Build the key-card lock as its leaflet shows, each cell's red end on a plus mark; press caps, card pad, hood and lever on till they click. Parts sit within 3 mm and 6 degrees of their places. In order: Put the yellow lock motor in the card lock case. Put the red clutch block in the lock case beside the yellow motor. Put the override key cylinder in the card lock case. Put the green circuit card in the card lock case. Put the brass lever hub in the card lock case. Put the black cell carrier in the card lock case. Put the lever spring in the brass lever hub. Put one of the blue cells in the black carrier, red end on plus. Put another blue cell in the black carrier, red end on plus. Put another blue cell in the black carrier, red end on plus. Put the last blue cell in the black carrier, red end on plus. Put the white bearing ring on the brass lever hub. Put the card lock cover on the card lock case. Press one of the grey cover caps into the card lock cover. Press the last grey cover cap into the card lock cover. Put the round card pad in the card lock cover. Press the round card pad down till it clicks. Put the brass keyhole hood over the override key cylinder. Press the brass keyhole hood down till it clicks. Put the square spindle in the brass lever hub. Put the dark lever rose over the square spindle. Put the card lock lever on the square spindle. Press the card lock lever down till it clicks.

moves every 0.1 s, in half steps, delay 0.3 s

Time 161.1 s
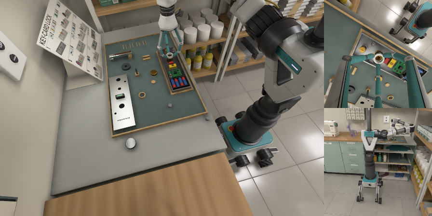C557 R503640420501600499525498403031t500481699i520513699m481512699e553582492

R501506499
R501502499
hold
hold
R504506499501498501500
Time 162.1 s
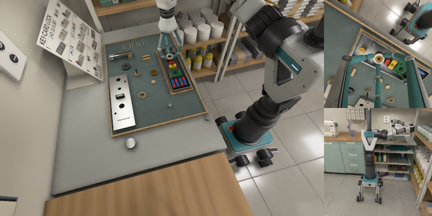C557 R503642420501600500526499403031t500481699i520513699m481512699e553583492

Rt500498500i502501500m498501500
Rt500494500i504502500m496502500
Rt500494500
Rt500495500i501500500m499500500
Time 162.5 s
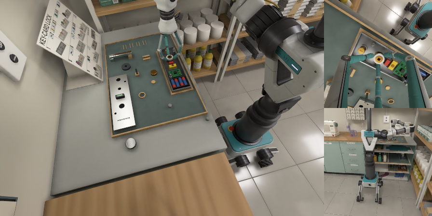C557 R503643420501600500526499403036t500479699i522514699m479513699e553583492

Ri499499500
Rm500499500
hold
hold
R501478499t500504500i496497500m504498500
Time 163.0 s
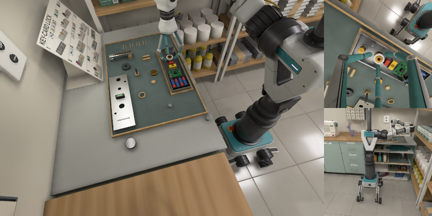C557 R503643420501600500526499403044t500472699i525515699m476514699e553583492

R497460494
R477448472t500501500i499499500m501499500
R457452447t500505499i494496498m507496498
R434464421t500501500i499500500m501500500e433438434
R423476410t500503499i496498499m504498499e427436420
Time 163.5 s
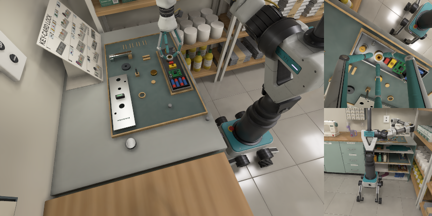C557 R502639419501600499526499403036t500475699i521512699m479512699e552582491

R416486403t500499501i502502501m497502501
R413494400i502501501m498501501
R411498399i502501501
R411498399
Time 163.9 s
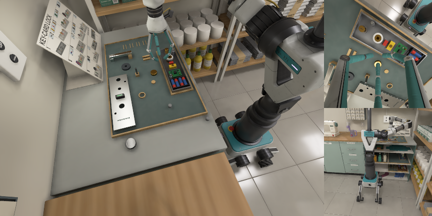C557 R490633406502600500526500403030t500478699i518510698m482510698e541571480

R411496399
R411498399499502504500
R413500400e442498385
R414502402e448504382
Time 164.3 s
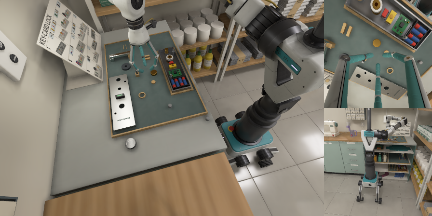C557 R474633388502600500526500403034t500477700i520512699m480512700e527565462

R419506406e454510382
R424514412500500503500
R443522433
R461526454
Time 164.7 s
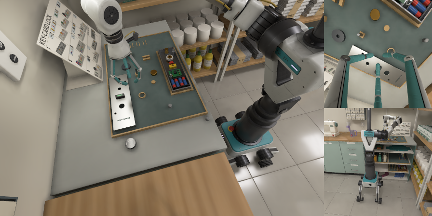C557 R458634370502600500525500403034t500477700i520512699m480512700e516563440

R481520479
R494508492
hold
hold
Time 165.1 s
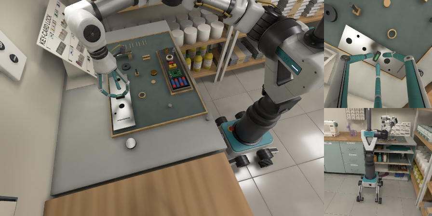C557 R447638358501600500525500403034t500477700i520512699m480512700e511567423

hold
R503510500
R504524499
R504530499
R504526499
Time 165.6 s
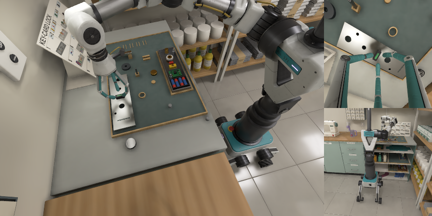C557 R447639358501600500525500403034t500477700i520512699m480512700e510568422

R503514500
hold
hold
Rt500503500i498499500m502499500
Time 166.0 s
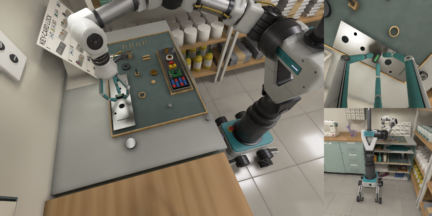C557 R447643358501600500525500403034t500477700i520512699m480512700e509570422

Rt500506500i496498500m504497500
Ri496498500m504497500
Rt500506500i496498500m504497500
Rt500502500i496497500m505498500
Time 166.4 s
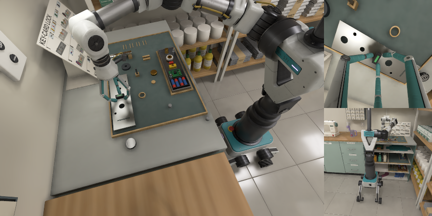C557 R447644358500600500525500403034t500477700i520512699m480512700e509570423

Rt500500499i496497500m505497500
Ri501500500m505497500
Ri501500500m505496500
Rm505496499
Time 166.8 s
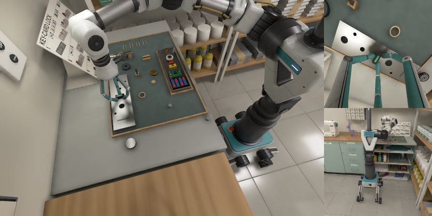C557 R447644358500600500525500403023t500483700i515509700m485509700e509570423

Rt500499500m506495499
Rm506495499
hold
Rm506495499
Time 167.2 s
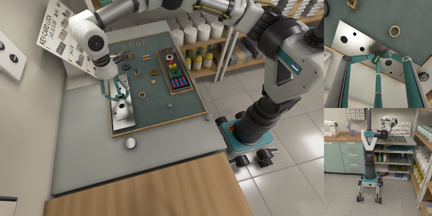C557 R447644358500600500525500403020t500481699i515509700m489508701e509570422

Rt500502500i496498499m504495498
Rt500507498i490494497m510492495
Rt500513496i485491494m515489492
R503496500t500513495i487492494m515488492
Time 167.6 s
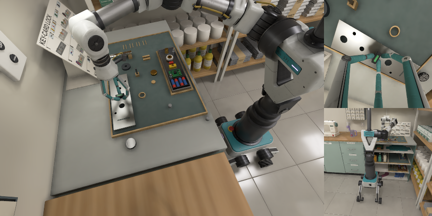C557 R447644358500600500525500403019t500480699i515509700m493506701e509570423

R504488499t500514495m513488493
R504480499t500514496i491492496m512487493
R503468497
R503462497t500513496
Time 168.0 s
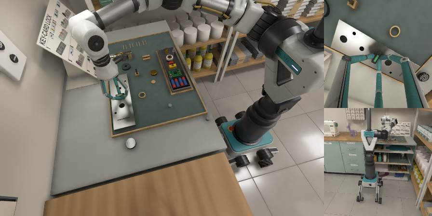C557 R447645358500600500525500403010t500482699i507506697m498505699e509570423

R503470497
R504480499m510486494
Ri489493495
hold
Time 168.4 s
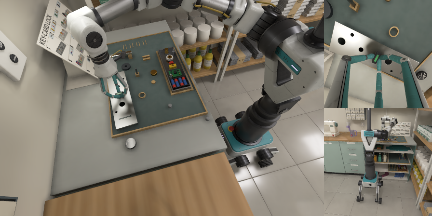C557 R447641358501600500525500403010t500481699i508505697m499505698e510569422

hold
R507476501
R513456507
R534436522
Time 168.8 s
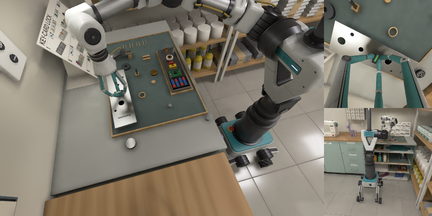C557 R447639358500600500525500403010t500481699i507505697m498505699e510568422

R557430539
R578440557499502499500m510485493
R593458569
R600476576499504499500e545490611
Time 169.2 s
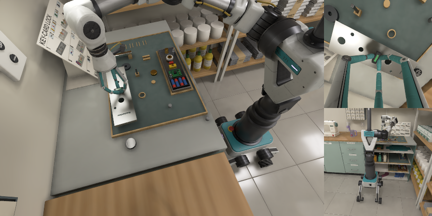C557 R449634359500600500525500403009t500481699i507505697m498505699e511565424

R605486578e552494613
R608492578497504497500e556502611
R610494580
R608496578499502496500m509484494
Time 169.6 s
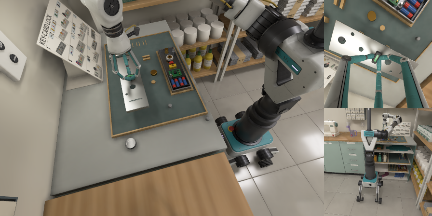C557 R464626371500600499524499403009t500481699i507505697m498505699e519560442

R607496577499502496500
R605500575499502496500
R602504576499502496500
R591516567e561544577
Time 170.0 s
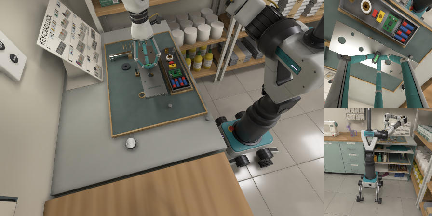C557 R482626386500600498522498403009t500481699i507505697m498505699e530561463

R578526557500502497500m514489492
R551536534
R527538515
R509526503
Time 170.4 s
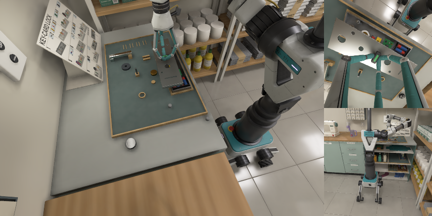C557 R500627399501600496521496402009t500481699i506505697m497504699e541569479

hold
R503498497
hold
hold
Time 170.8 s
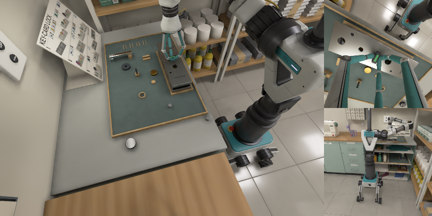C557 R507634404502600496520496402009t500481699i507505697m498505699e546574485

R503496500497498497500
R503496500494496497500i490493496m512487493
R503496500494496497500
R503498497
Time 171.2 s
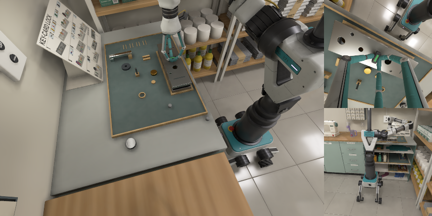C557 R507635404502600496520496402009t500481699i507505697m498505699e546574485

hold
R503498497
R503500500
R503502500
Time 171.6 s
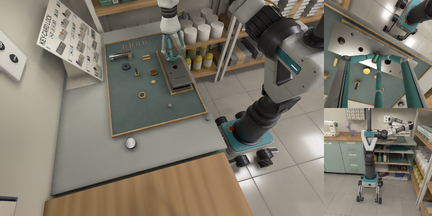C557 R507635404504600493522493403009t500481699i507505697m498505699e546575486

hold
hold
hold
R503504497
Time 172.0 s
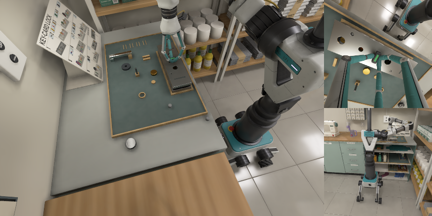C557 R507636404504600493522493403009t500481699i507505697m498505699e546576486

R501512499499500499500
R501512499
Rt500514496m511486493
hold
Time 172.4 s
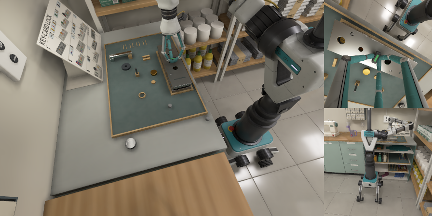C557 R507636404504600493522493403009t500481699i507505697m498505699e546576486

hold
R504498499t500507498i495496498m506493497
Rt500501500i501500500m501500500
Rt500499500m499501500
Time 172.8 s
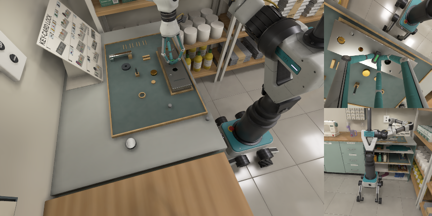C557 R507639404505600493522492403009t500481699i507505697m498505699e546577486

Rt500499500i502501500m499501500
Rt500498500m498500500
Rt500498500i502501500m498501500
Rt500495500i507503501m491503500
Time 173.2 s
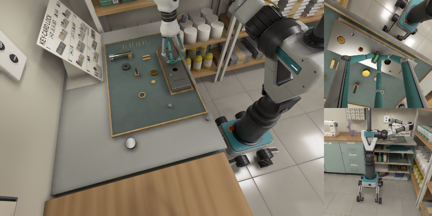C557 R507639404505600493522492403013t500479699i508506698m497506700e546577486

Rt500497500i508503501m486505500
R501496499t500499500i507503501
Rt500502500m494502500
R501488499t500504500i502501501m498500500
R503472497
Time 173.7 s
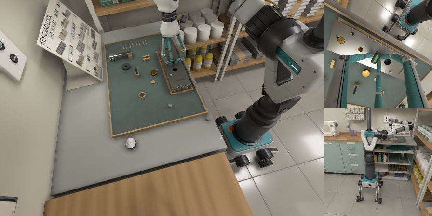C557 R507639404505600493522492403026t500474699i514509698m488509700e546577486

R508458486500496500500
R518452467500488503500
R529458442501476504500e480458469
R539468420501466504500
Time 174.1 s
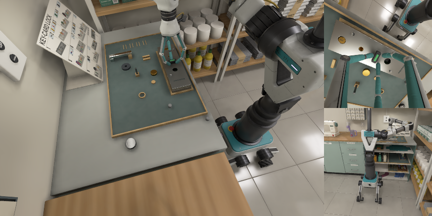C557 R507637404505600493522492403030t500478699i518511699m482511700e546577486

R547480406501460504500
R549488399500458503500
R551492399500458503500
R550496401500458503500e458458428
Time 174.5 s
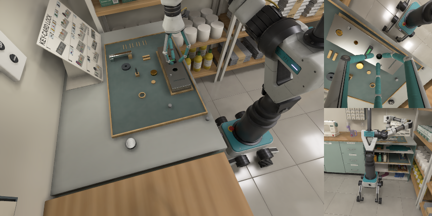C557 R511630396504600494534493406030t500478699i518511699m482511700e542569481

R550496401500458503500
R550498401501458504500
R550498401501458504500
R551498399500458503500
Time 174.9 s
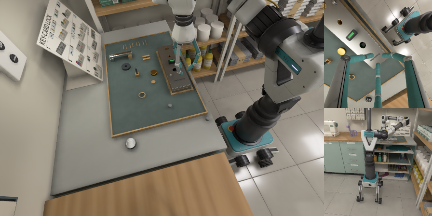C557 R519628378503600496558495418030t500478699i518511699m482511700e534561468

R550500401500458503500
R550504401500458503500e471476398
R549514402501458501500e472482394
R549526402501460501500e474490390
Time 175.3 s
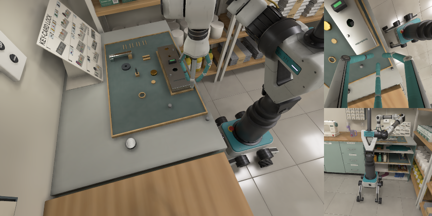C557 R528628360502600498577498436030t500478699i518511699m482511700e526553450

R545544412501464501500
R538564428499470501500
R526570450499478501500
R518564473
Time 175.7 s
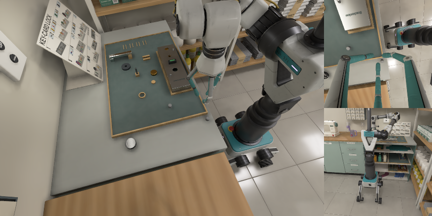C557 R536631343501600500591499459030t500478699i518511699m482511700e521549430

R508544489
R504522496500498500500
hold
hold
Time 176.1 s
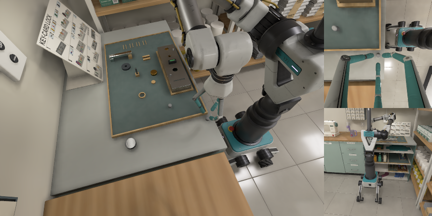C557 R541643332500600500596500473030t500478699i518511699m482511700e517552416

hold
R503510500
R501522499
R501528499
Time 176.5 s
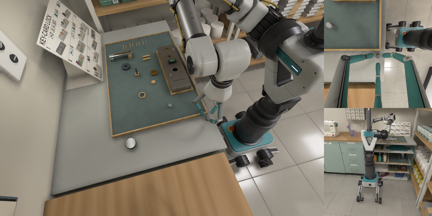C557 R542646332500600500596500474030t500478699i518511699m482511700e516553414

R501522499499500501500
R504514499
hold
hold
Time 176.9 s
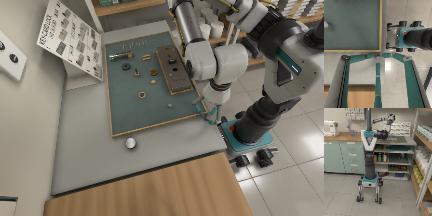C557 R541649332500600500596500474030t500478699i518511699m482511700e515555414

R501498499t500502500i498499500m503498500
Rt500504500i496497500m505497500
Rt500504500
Rt500504500i496498500m505497500
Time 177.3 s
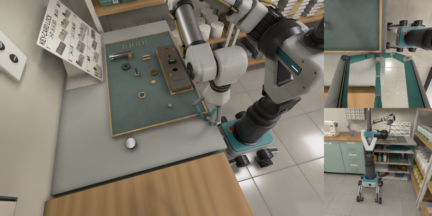C557 R542651332500600500596500474030t500478699i518511699m482511700e515556414

Rt500504500i496498500m505497500
Rt500504500i496498500m505497500
Rt500504500i496498500m505497500
Rt500501500i499499499m502499499
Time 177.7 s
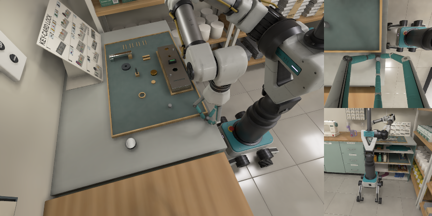C557 R542651332500600500596500474018t500484699i514508699m488507700e515556414

Rt500504499i494496498m507496497
Rt500508497i488493495m512493495
Rt500511496i485492494m514492494
R503490500
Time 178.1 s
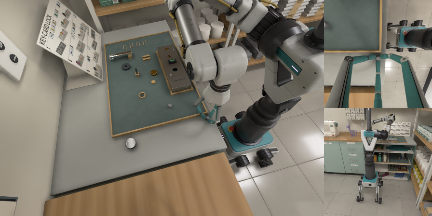C557 R541651332500600500596500474013t500486700i512507700m490506700e515556414

R503482500m513492494
R501472499i487492495
R503470497
R503476497
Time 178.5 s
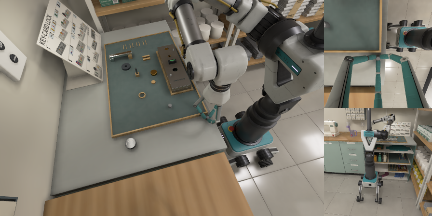C557 R542651332500600500596500474011t500487699i511506699m492505699e515556414

hold
hold
hold
R501478501
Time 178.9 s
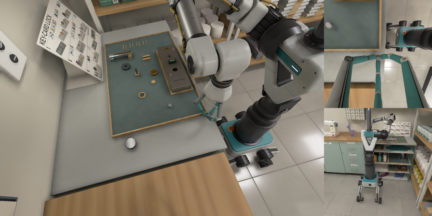C557 R542646332500600500596500473011t500487699i511506699m492505699e516554415

R499458507e511484520
R493434524500504500500
R486422545500506500500
R478428574500508500500
R470444594500510500500
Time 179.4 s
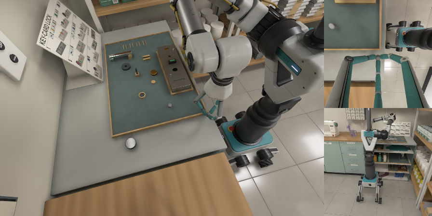C557 R541643333500600500596500474011t500487699i511506699m492505699e517552416

R466464609500512500500
R461478616501512501500m512491495e534528631
R461490622501512501500e541536630
R461496622501512501500
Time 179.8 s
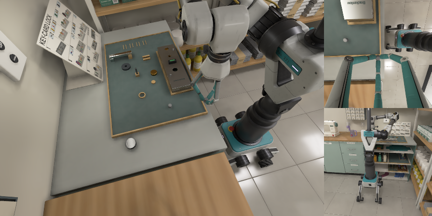C557 R537630344500600499595500469011t500487699i511506699m492505699e521550432

R461498622501512501500
R459498622501514501500
R459498622501514501500
R460498621501514501500e566564601
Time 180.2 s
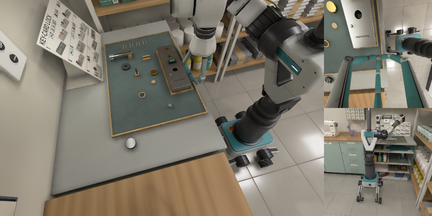C557 R530628366499600498592500462011t500487699i511506699m492505699e528556456

R461498622501512501500e571562593
R461498622501512501500
R460498621501512501500
R460502618501512501500
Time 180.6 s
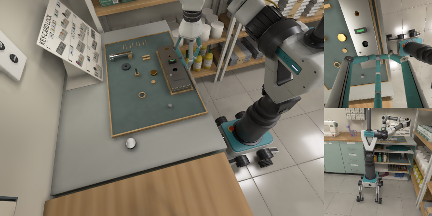C557 R522628388499600498589500454011t500487699i511506699m491505699e538568476

R461508613503512500500
R467514605503512500500
R475522579501510501500
R485526552
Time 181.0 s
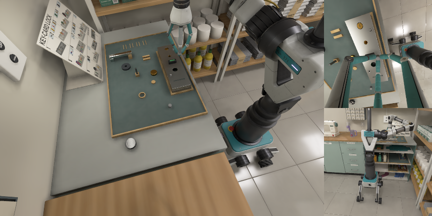C557 R514628410498600497585500448011t500487699i511506699m491505699e551580490

R493520524
hold
hold
R503496497
